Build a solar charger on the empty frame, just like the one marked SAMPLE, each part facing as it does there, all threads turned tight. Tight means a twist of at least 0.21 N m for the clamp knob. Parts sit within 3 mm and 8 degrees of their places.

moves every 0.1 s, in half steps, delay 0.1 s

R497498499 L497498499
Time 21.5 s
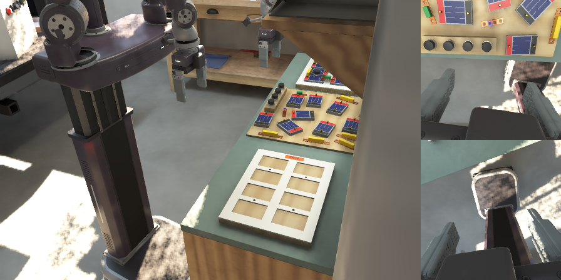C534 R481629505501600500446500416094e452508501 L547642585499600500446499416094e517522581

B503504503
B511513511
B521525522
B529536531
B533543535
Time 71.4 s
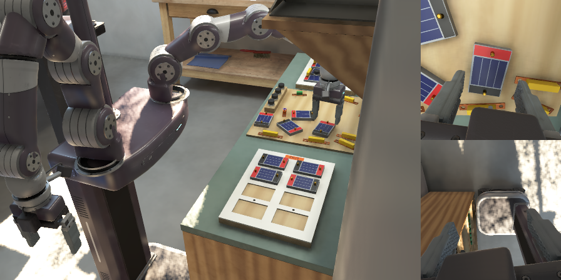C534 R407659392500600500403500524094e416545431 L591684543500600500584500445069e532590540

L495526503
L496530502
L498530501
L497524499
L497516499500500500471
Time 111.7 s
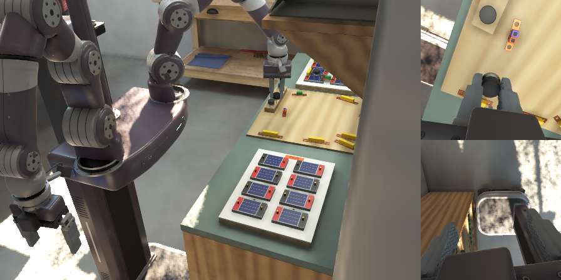C534 R407659392500600500403500524094e416545431 L550669563500600501599500489024e505561550

L474498370498456501500
L476500369498456501500
L476502369496458500500
L476502369496458500500
L474504370496460500500
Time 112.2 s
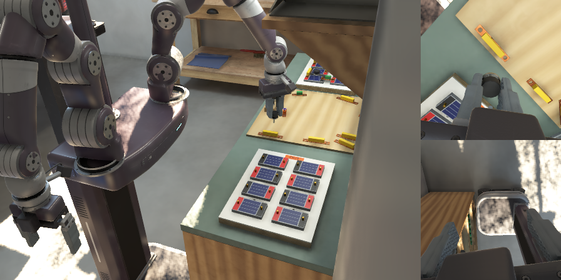C534 R406659392500600500403500524094e416545431 L544669530500600502596500528024e500557533

L475506371497462499500
L477508379497464499500
L480510389496468502500
L483512408496472502500
L487514430497476499500
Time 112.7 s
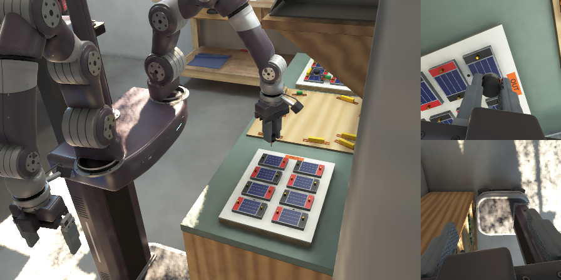C534 R406659392500600500403500524094e416545431 L538671498500600501582499558024e499559517

L491516455497482499500
L495514476498488501500
L498508492
hold
hold
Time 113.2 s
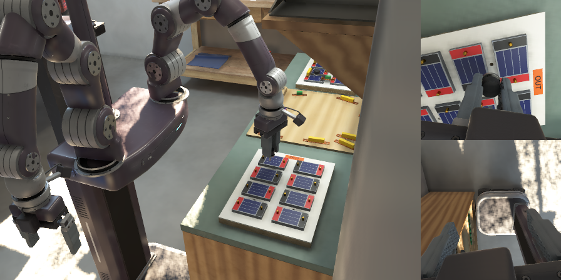C534 R406659392500600500403500524094e416545431 L535674487499600501573500569024e499562510

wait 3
L499500503
L500500504
hold
L499498503
hold
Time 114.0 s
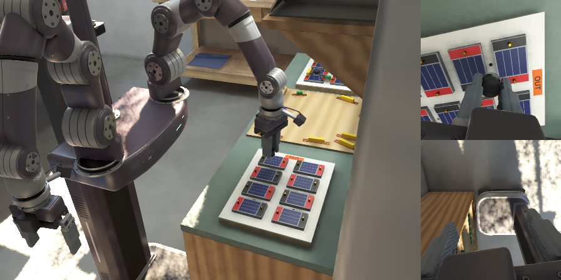C534 R406659392500600500403500524094e416545431 L536674488500600501573500569024e500562511

L498500501
L498514501
L498528501
L498536501
L499536503
L501530502
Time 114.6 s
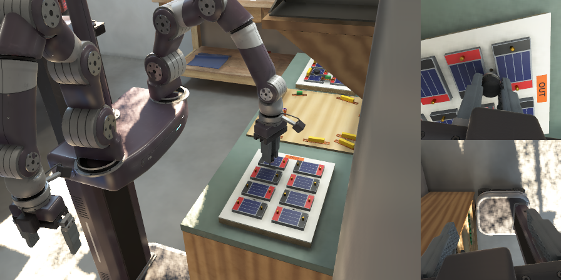C534 R406659392500600500403500524094e416545431 L535680487499600501573500569024e502565509

L499522503
L498514501
L498510501
hold
hold
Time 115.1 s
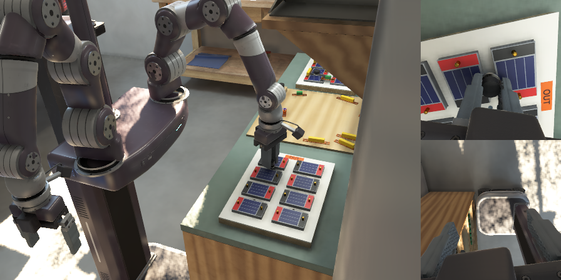C534 R406659392500600500403500524094e416545431 L535685488500600501573500569024e504569507

L498502501498528501500
L498502501498558501500
L498502501500590500500
L498502501500610500500
L498502501500622500500
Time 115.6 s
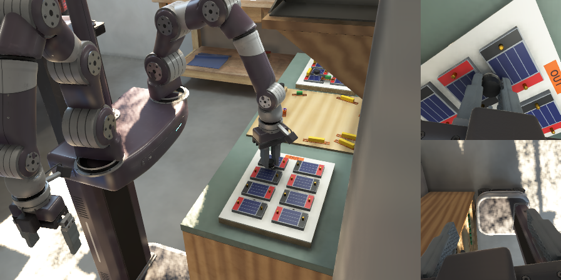C534 R406659392500600500403500524094e416545431 L535685488500600501596500528024e504569508

L498502501500624500500
L498502501500626500500
L498502501500626500500
L498502501500626500500
L498502501500624500500
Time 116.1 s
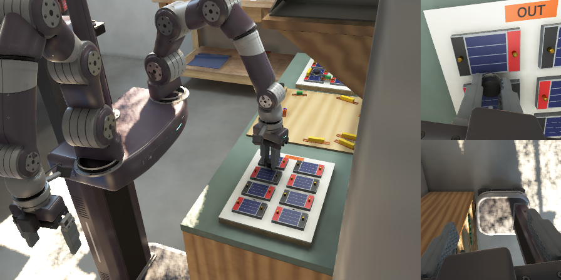C534 R406659392500600500403500524094e416545431 L535685488500600500568500426024e504569508

L498502501500624500500
L498502501502624499500
L498502501502626499500
L498502501500626500500
L498502501502624499500
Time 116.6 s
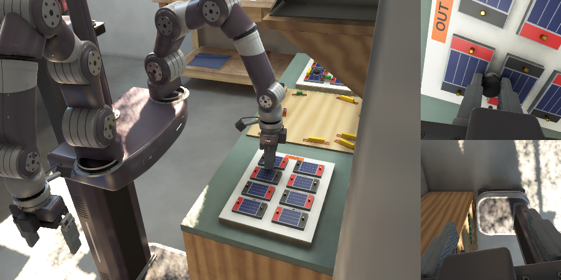C534 R406659392500600500403500524094e416545431 L535685488500600500464500407024e504569508

L498502501502624499500
L498502501502624499500
L498502501502626499500
L498502501502626499500
L498502501501626497500
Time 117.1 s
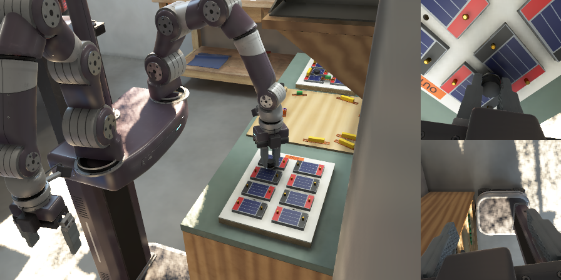C534 R406659392500600500403500524094e416545431 L535685488499600500400499491024e504569508

L498502501501626497500
L498502501499624498500
L498502501499624498500
L498502501499626498500
L498502501499626498500
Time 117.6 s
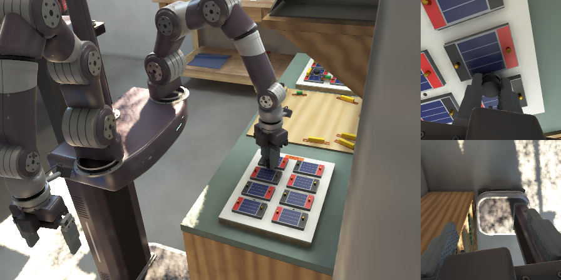C534 R406659392500600500403500524094e416545431 L535685488499600500448499586024e504569508

L498502501499622498500
L498502501500602500500
L498502501500578500500
L498502501500544500500
hold
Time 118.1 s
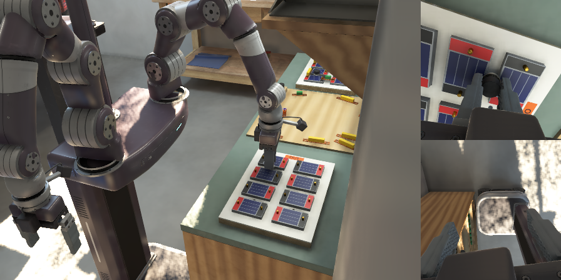C534 R406659392500600500403500524094e416545431 L535685488500600500534500594024e504569508

L498502501500504500500
hold
hold
L500498500
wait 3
L498500501500474500510
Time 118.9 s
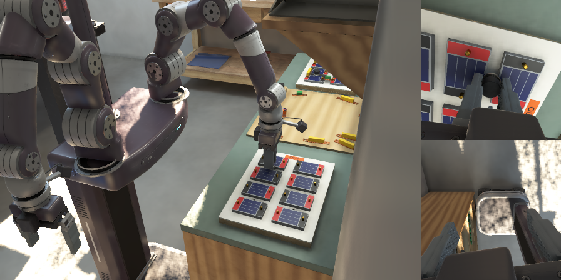C534 R406659392500600500403500524094e416545431 L535685488500600500537500593024e504569508

L498502501500444500500
L498502501500416500500
L501500502500398500500
L499498503500388500500
L499498503500384500500
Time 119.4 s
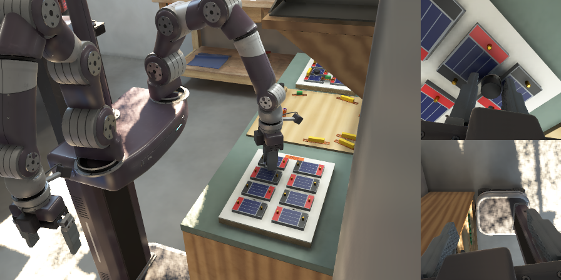C534 R406659392500600500403500524094e416545431 L535686487500600500473500596034e504569507

L498498501500384500500
L500498500500384500500
L501498502500384500500
L499498503500384500500
L499498503498386501500
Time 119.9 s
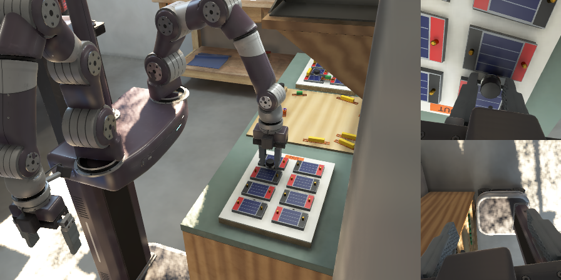C534 R406659392500600500403500524094e416545431 L535686487500600501403500525034e504569507

L498498501498386501500
L498498501500384500500
L498498501500384500500
L501498502500384500500
L501500502500384500500
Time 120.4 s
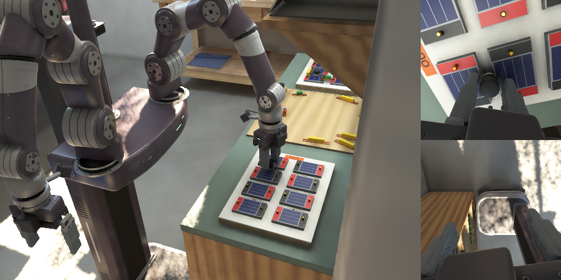C534 R406659392500600500403500524094e416545431 L535685487500600500429500429034e504569507

L499500503498384501500
L499500503498386501500
L499498503500386500500
L498498501500384500500
L500498500499384498500
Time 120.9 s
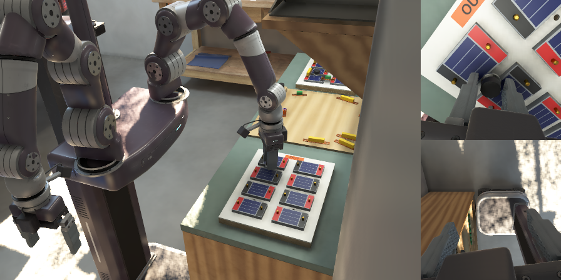C534 R406659392500600500403500524094e416545431 L535685488500600501526501403034e504569508

L500498500500384500500
L499500503498386501500
L499500503498386501500
L499498503499384498500
L500498500500384500500
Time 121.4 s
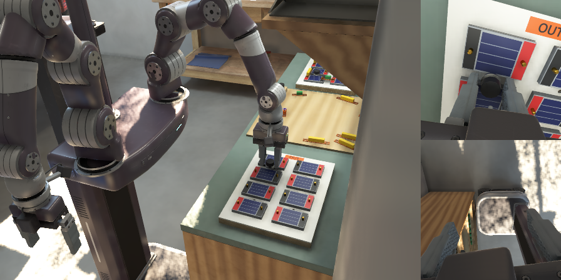C534 R406659392500600500403500524094e416545431 L535685488499600500596501473034e504569508

L498498501500384500500
L498500501500388500500
L499500503500406500500
L499500503500434500478
L501498502500486500500
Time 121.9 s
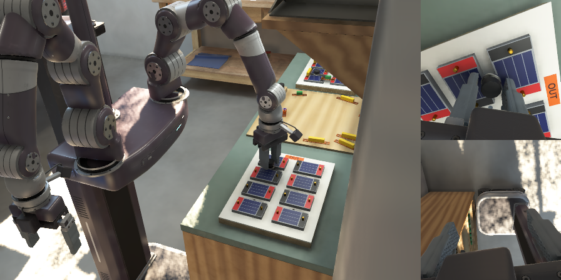C534 R406659392500600500403500524094e416545431 L535685488499600500578500562034e504569507

L500498500499538498500
L500498500499580498500
L500498500500604500500
L500498500500614500500
L500498500500614500500
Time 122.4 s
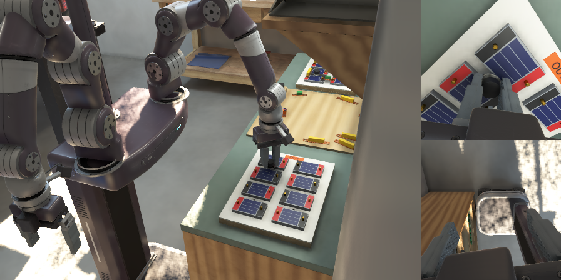C534 R407659392500600500403500524094e416545431 L535685488499600500599500514024e504569508

L500498500500614500500
L498498501500616500500
L498498501500616500500
L498498501500614500500
L498498501499614498500
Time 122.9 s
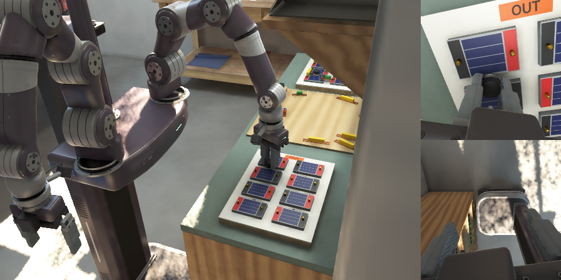C534 R407659392500600500403500524094e416545431 L535686488499600500562501422024e504569508

L498498501499616498500
L498498501500616500500
L498498501500616500500
L498498501500614500500
L498498501500614500500
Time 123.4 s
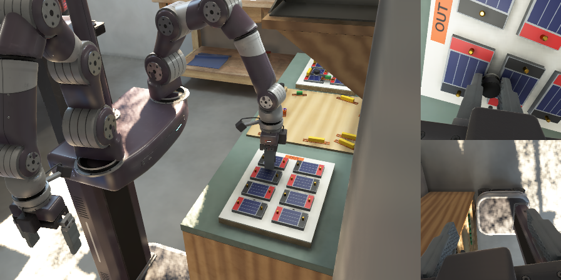C534 R407659392500600500403500524094e416545431 L535686488499600500464500407024e504569508

L498498501500616500500
L498498501500616500500
L498498501499616498500
L498498501499614498500
L498498501500614500500
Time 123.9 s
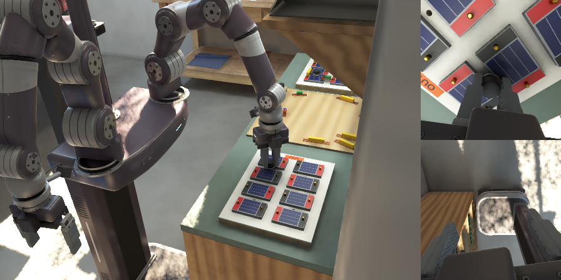C534 R407659392500600500403500524094e416545431 L535686488500600500401500484024e504569508

L498498501500616500500
L498498501500616500500
L498498501500616500500
L498498501499616498500
L498498501499614498500
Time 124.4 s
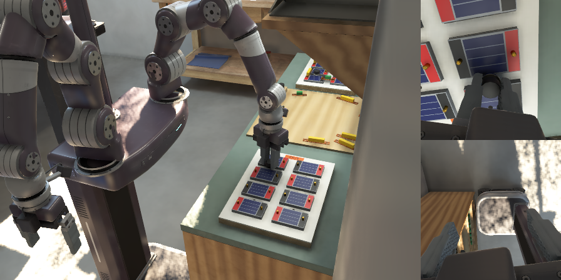C534 R407659392500600500403500524094e416545431 L535686488499600500436499577024e504569507

L500498500500614500500
L500498500500612500500
L500498500499594498500
L500498500499572498500
L500498500500540500500
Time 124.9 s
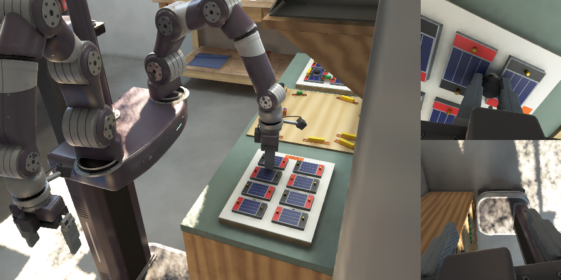C534 R406659392500600500403500524094e416545431 L535686488500600500524500597024e504569507

hold
L500498500499502498500
hold
hold
L500498500500474500510
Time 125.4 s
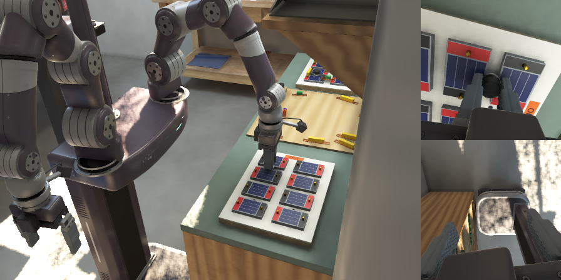C534 R406659392500600500403500524094e416545431 L535686488500600500536500593024e504569507

L500498500500446500500
L498500501500416500500
L499500503499396498500
L499498503500386500500
L499498503500384500500
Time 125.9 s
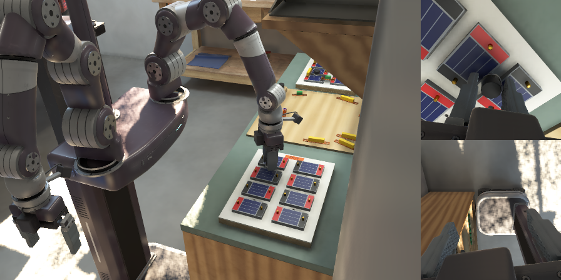C534 R406659392500600500403500524094e416545431 L535686487500600500472500596034e504569507

L499500503500384500500
L499500503500386500500
L498498501498386501500
L498498501498386501500
L499498503500384500500
